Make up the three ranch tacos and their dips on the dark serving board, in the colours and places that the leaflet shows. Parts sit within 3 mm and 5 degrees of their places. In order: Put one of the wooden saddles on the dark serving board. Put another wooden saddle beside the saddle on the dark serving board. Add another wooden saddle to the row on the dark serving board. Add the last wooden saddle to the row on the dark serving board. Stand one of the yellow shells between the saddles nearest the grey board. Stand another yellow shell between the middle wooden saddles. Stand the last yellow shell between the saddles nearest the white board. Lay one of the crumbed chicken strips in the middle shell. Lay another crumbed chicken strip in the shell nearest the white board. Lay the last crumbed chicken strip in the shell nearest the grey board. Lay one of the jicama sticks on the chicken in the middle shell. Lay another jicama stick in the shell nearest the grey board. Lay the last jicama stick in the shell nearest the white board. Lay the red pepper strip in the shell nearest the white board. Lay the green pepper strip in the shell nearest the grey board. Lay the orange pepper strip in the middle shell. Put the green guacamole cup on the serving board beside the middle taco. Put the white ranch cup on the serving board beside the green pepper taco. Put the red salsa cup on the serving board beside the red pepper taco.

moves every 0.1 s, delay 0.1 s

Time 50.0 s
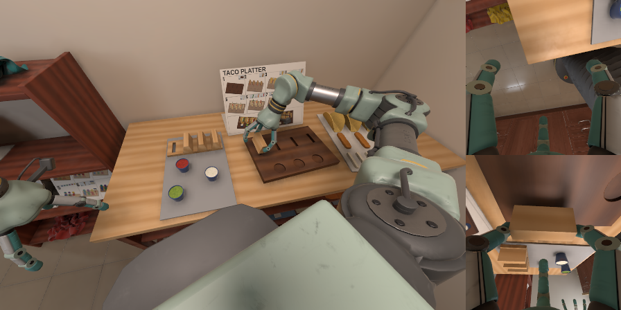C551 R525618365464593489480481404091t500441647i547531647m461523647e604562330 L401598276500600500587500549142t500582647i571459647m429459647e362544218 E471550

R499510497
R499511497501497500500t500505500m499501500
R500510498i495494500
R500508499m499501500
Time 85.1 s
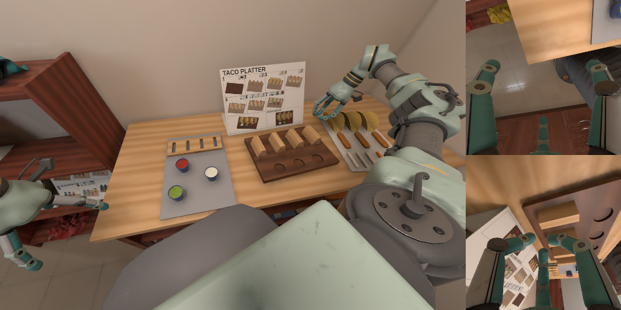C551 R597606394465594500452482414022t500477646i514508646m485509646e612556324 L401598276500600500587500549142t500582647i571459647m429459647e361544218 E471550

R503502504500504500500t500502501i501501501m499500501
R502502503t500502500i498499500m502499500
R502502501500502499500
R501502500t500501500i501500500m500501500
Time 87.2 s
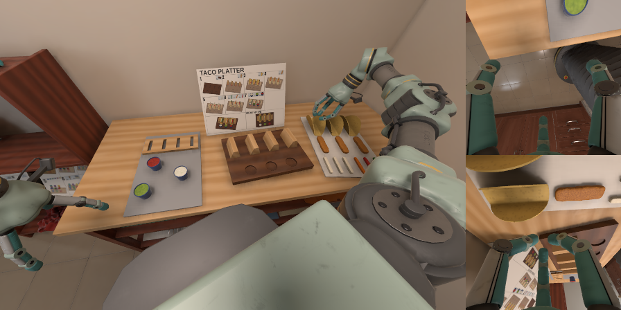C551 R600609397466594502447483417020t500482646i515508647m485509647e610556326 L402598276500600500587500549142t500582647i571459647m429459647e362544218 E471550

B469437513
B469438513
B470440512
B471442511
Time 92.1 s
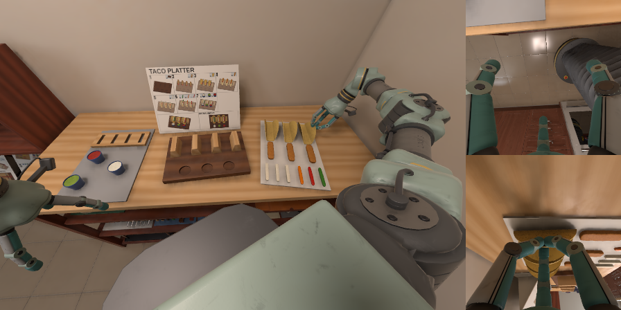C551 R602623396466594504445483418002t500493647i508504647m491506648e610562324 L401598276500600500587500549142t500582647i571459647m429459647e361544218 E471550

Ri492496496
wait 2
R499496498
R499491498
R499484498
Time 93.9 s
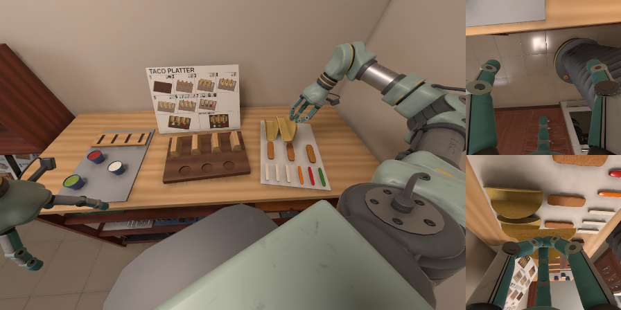C550 R566601380465594502450483415001t500492646i507503646m492505647e618555317 L401598276500600500587500549142t500582647i571459647m429459647e361544218 E471550

R439497480500496501500
R439498482
R438498484500497501500
R438498486500497501500
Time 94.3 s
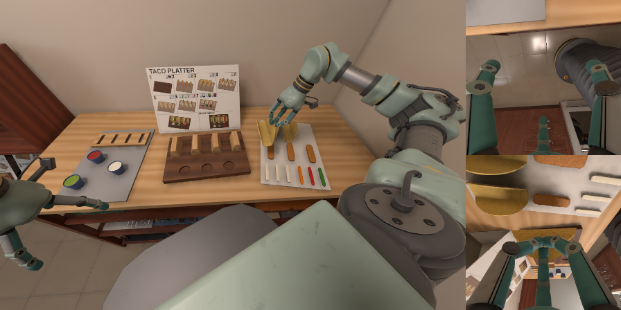C550 R543600373464593501454483413001t500492646i507503646m492505647e612558324 L401598276500600500587500549142t500582647i571459647m429459647e362544218 E471550

R437498488500497502500
R437498490500497502500
R437499492500497501500
R437499494500497501500
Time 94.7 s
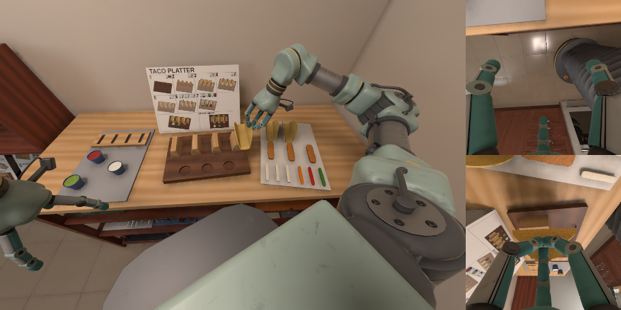C551 R517600368463593499457482411001t500492646i507503646m492505647e599562334 L401598276500600500587500549142t500582647i571459647m429459647e362544218 E471550

R437499496500497501500
R437498498500497501500
R437499499500497501500
R437498500500497501500
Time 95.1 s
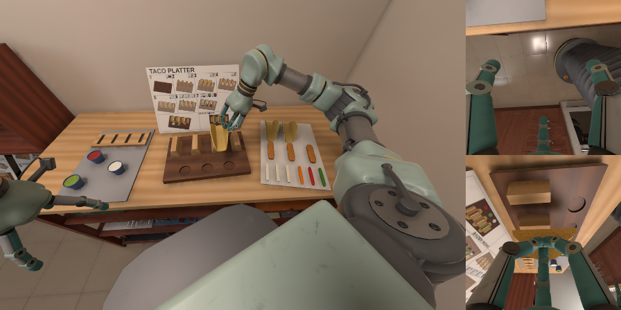C551 R494600366462593497461481410001t500492646i507503646m492505647e580565344 L402598276500600500587500549142t500582647i571459647m429459647e362543218 E471550

R437499501500497501500
R439499502500497501500
R445502503
R456506502501499501500
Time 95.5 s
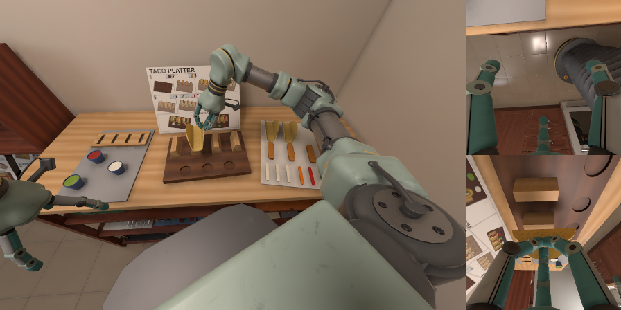C551 R471600367462592495465480408001t500492646i507503646m492505647e558565349 L402598276500600500587500549142t500582647i571459647m429459647e362543218 E471550

R473512501
R488516500
R498517500
R501512500
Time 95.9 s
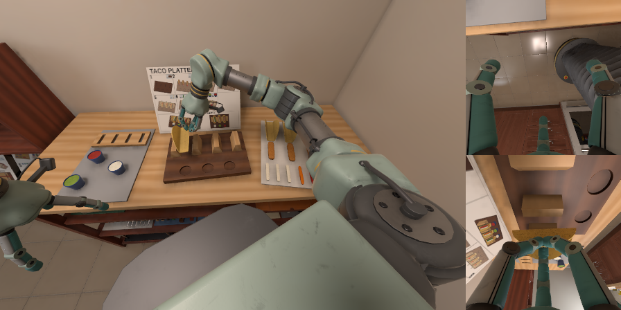C551 R459604368462592495466481408001t500492646i507503646m492505647e547567350 L402598276500600500587500549142t500582647i571459647m429459647e362543218 E471550

R501507499
hold
hold
hold
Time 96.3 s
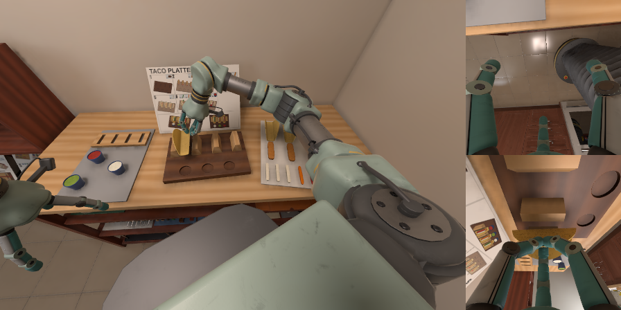C551 R458608368461592495466481408001t500492646i507503646m492505647e546569349 L402598276500600500587500549142t500582647i571459647m429459647e362543218 E471550

hold
R502499499
R502503500499501500500
R502509500499502501500
R502515500499503502500
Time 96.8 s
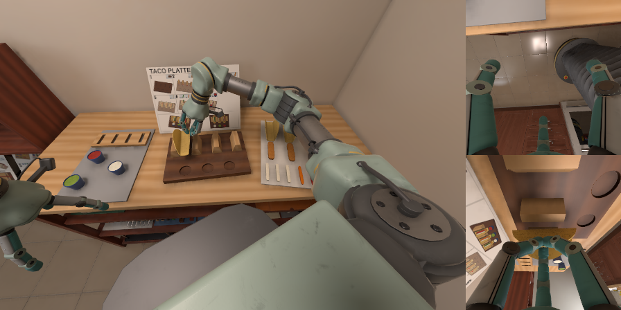C551 R458609368461592495465480408001t500492646i507503646m492505647e547569349 L402598276500600500587500549142t500582647i571459647m429459647e362543218 E471550

R502518500
R502518500500502501500
R501516499
R501512499
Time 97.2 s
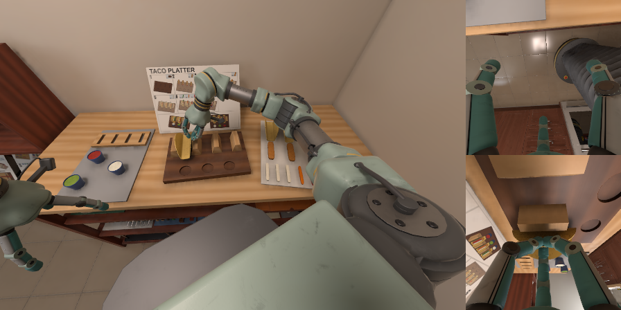C551 R459616368460591495463479409001t500492646i507503646m492505647e548574348 L402598276500600500587500549142t500582647i571459647m429459647e362543218 E471550

R501509499
R501505499
hold
hold
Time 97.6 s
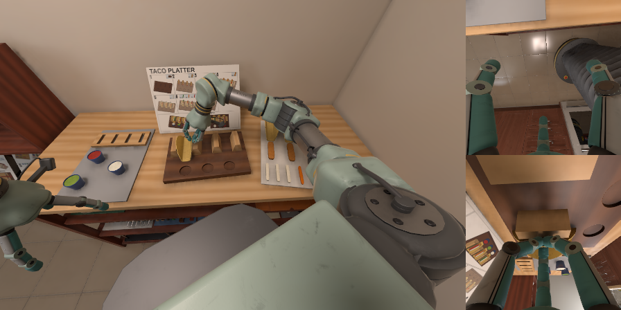C551 R459619368460591496463479410001t500492646i507503646m492505647e548576348 L402598276500600500587500549142t500582647i571459647m429459647e362543218 E471550

hold
Rt500503498i495498498m506496497
R501498499t500501500i499500500m501499500
R501497499t500499500i501501500m499501500
Rt500497500i502501500m498501500
R502497500t500496499i503502499m497502499
R502496500t500494500i506504500m495503499
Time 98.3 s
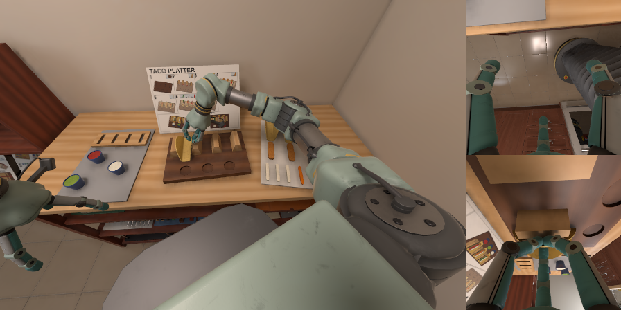C551 R458619368460591496463479410005t500490647i508503647m490506648e548576348 L402598276500600500587500549142t500582647i571459647m429459647e362543218 E471550

R503494500t500493500i507505500m495503499
R504490499
R507484500
R512477504
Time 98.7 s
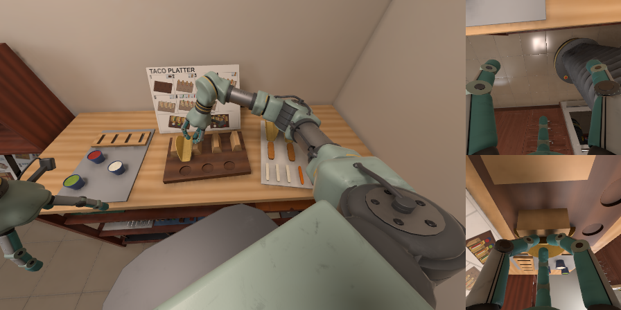C551 R459617368460591496463479410018t500483646i514508646m485509647e549575348 L402598276500600500587500549142t500582647i571459647m429459647e362543218 E471550

R522475510
R537478519500501499500
R550485526500502499500
R558492530500503499500
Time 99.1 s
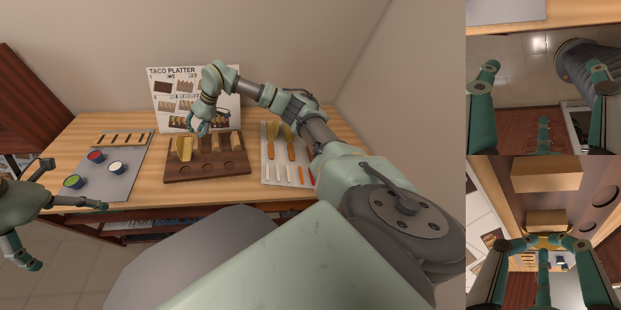C551 R466610372460592496462479410020t500482646i516509646m484509647e555570349 L402598276500600500587500549142t500582647i571459647m429459647e362543218 E471550

R560497530500503499500
R560499529500503499500
R560499527500503499500
R560498525500503499500
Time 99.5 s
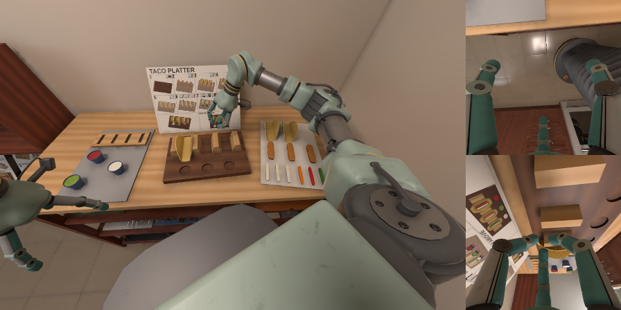C551 R487608383461592497459480411020t500482646i516509646m484509647e569567347 L402598276500600500587500549142t500582647i571459647m429459647e362544218 E471550

R561499523500503499500
R562499521500503499500
R563499519500503499500
R564499516500503498500
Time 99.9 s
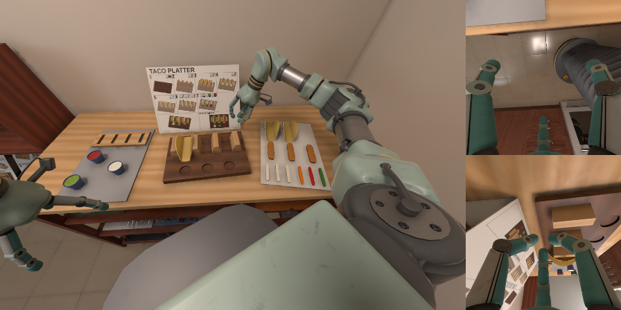C551 R510608393462592499455480413020t500482646i516509646m484509647e581564343 L402598276500600500587500549142t500582647i571459647m429459647e362544218 E471550

R564499513
R564499510501502499500
R564498507500503499500
R565498504500503499500
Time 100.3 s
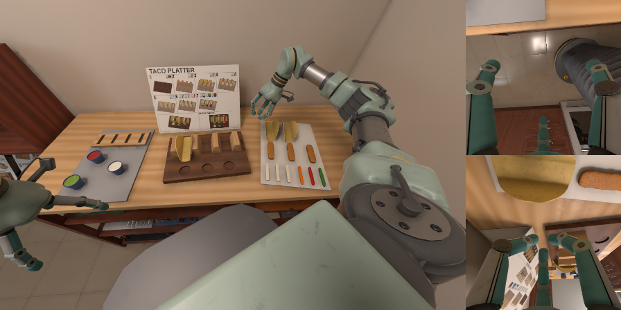C551 R533608399463593500452481414020t500482646i516509646m484509647e592562338 L402598276500600500587500549142t500582647i571459647m429459647e362544218 E471550

R565498502500503498500
R566499500500503498500
R565500498500503498500
R565501496500503499500
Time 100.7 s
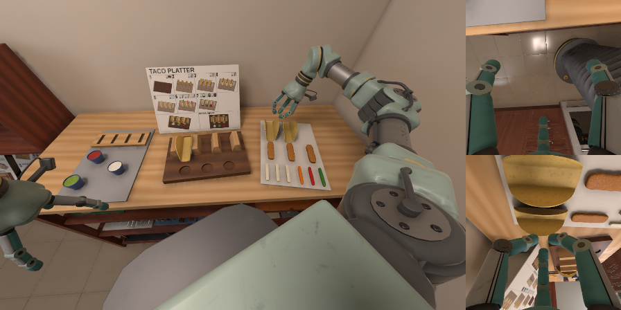C551 R557608400464593501449481416020t500482646i516509646m484509647e601559333 L401598276500600500587500549142t500582647i571459647m429459647e362544218 E471550

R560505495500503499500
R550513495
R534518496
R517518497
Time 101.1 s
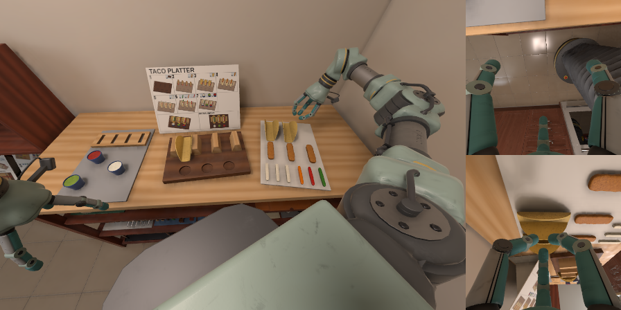C550 R580611399465594502446482418020t500482646i516509646m484509647e607558328 L401598276500600500587500549142t500582647i571459647m429459647e361544218 E471550

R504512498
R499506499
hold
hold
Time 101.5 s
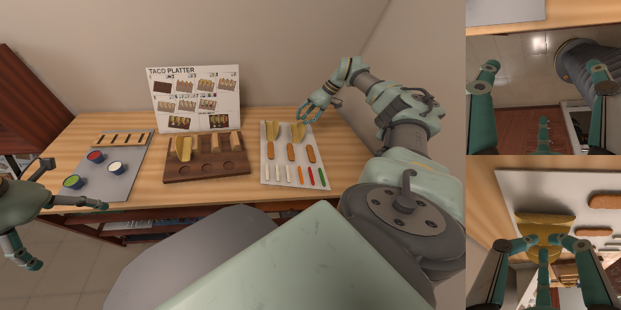C551 R584616399465594502446482418020t500482646i516509646m484509647e608560327 L401598276500600500587500549142t500582647i571459647m429459647e361544218 E471550

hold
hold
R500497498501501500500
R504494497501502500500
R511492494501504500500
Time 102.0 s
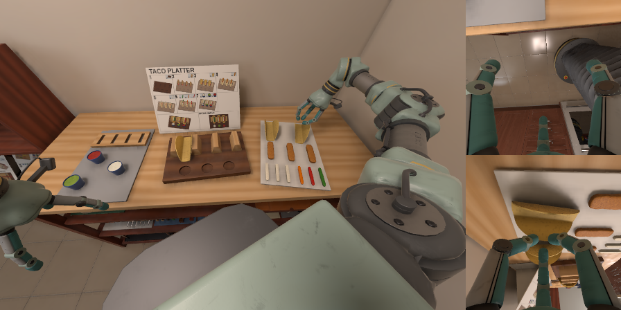C551 R584617399466594503445482418020t500482646i516509646m484509647e608560327 L401598276500600500587500549142t500582647i571459647m429459647e361544218 E471550

R522492490500507500500
R529494487500509499500
R530496487501509499500
R524499490501507500500
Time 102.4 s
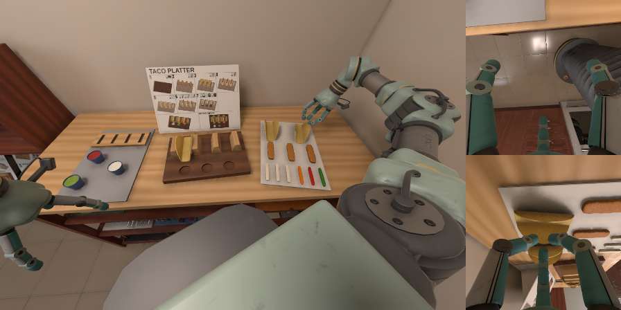C551 R591615397466594506439483423020t500482646i516509646m484509647e613558322 L401598276500600500587500549142t500582647i571459647m429459647e362544218 E471550

R512503494
R502505498
R498503499
hold
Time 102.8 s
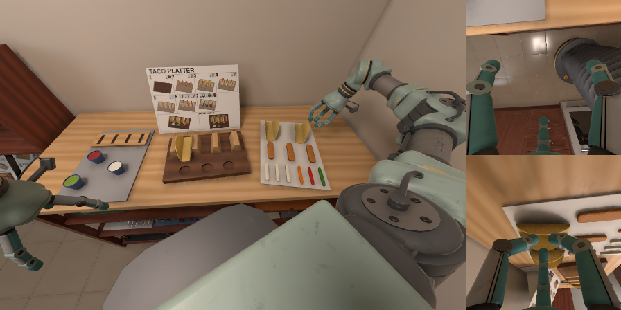C550 R597616395467594509434483426020t500482646i516509646m484509647e616558319 L401598276500600500587500549142t500582647i571459647m429459647e361544218 E471550

R500499498
hold
hold
hold
hold
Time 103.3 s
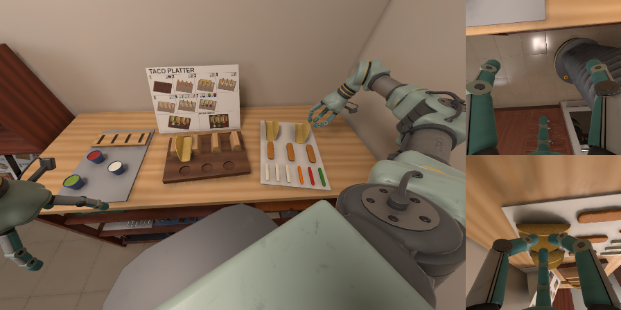C550 R597616395467594508434483426020t500482646i516509646m484509647e616558319 L401598276500600500587500549142t500582647i571459647m429459647e361544218 E471550

R498503499
R496508500
R495512500499500499500
R495513500
R495512500
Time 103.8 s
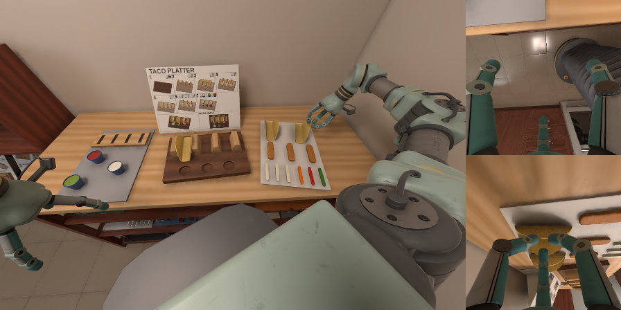C550 R596619395467594508434483426020t500482646i516509646m484509647e615559320 L401598276500600500587500549142t500582647i571459647m429459647e361544218 E471550

R496509499t500502500i498499500m502498500
Rt500505500i496498500m505497500
R499500499i496498500
Rt500505500i496498500m505497500
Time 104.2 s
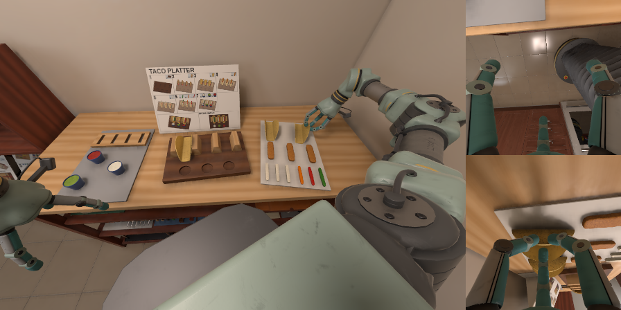C551 R594623395467594507434483426017t500484646i514508646m486508647e614560320 L401598276500600500587500549142t500582647i571459647m429459647e361544218 E471550

Rt500505500i496498500m505497500
Rt500505500i496498500m505497500
Rt500505500i496498500m505497499
Rt500500499i495498500m501500499
